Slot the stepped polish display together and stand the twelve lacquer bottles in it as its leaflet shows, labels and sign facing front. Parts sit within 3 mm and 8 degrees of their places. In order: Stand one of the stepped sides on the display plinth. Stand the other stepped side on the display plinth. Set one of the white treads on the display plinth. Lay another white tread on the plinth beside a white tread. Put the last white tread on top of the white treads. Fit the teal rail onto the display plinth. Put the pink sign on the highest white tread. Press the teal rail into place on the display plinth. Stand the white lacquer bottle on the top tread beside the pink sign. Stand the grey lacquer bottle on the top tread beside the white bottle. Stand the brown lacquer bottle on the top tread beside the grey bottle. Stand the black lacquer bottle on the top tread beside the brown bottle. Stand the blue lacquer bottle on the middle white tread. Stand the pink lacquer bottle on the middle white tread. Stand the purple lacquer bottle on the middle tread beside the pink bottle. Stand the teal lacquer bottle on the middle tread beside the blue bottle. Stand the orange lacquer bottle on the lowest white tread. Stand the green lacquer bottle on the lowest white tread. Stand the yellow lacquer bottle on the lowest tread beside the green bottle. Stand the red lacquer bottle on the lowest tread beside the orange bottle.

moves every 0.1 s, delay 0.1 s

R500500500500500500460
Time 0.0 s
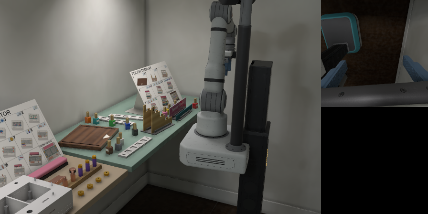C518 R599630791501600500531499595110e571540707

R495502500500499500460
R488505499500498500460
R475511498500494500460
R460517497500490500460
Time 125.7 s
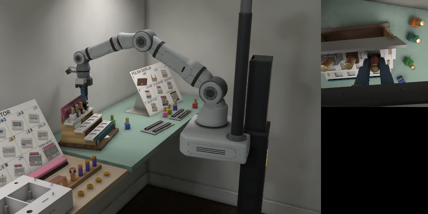C518 R402661751501600500524499597017e485574717

R500504500
R500507500
R500508500
hold
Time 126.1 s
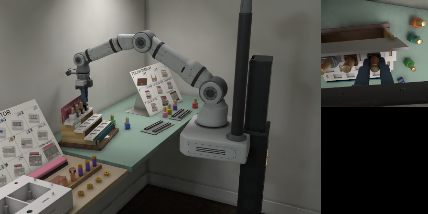C518 R402663751501600500524499597017e484575717

hold
R501501500
hold
R501501500500500500500
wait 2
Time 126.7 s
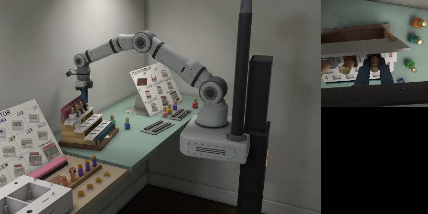C518 R402664751500600501524499597017e484575717

R500501500500500500517
hold
hold
hold
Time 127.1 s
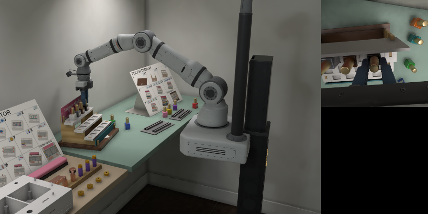C518 R402664751500600501523499597027e484575717

hold
hold
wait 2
R500492500
R502484500
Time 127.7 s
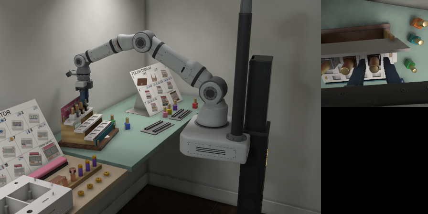C518 R402664751500600501524499597034e484575717

R508479498500499500500
R519481497500497499500
R536487501500493500500
R552493507500489500500
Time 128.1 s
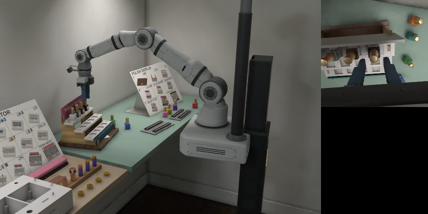C518 R405657750500600501522499598034e487570716

R563502514500485500500
R564510519500483500500
R562519522500481499500
R559524522500481499500
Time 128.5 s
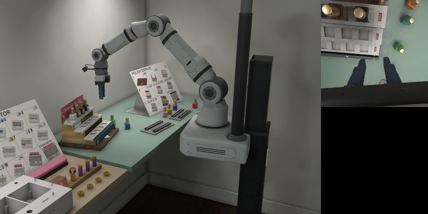C518 R428658755499600501503499600034e501555717

R555532520500482499500
R549538518500483500500
R537544514500486500500
R525545510500489500500
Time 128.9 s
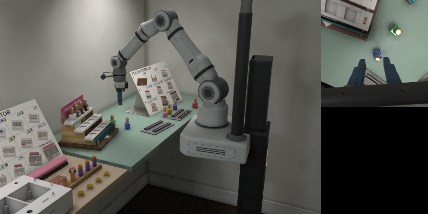C518 R450670763500600501478499597034e509551723

R512538505500494499500
R504526502
R500513500
R500504499500500500500
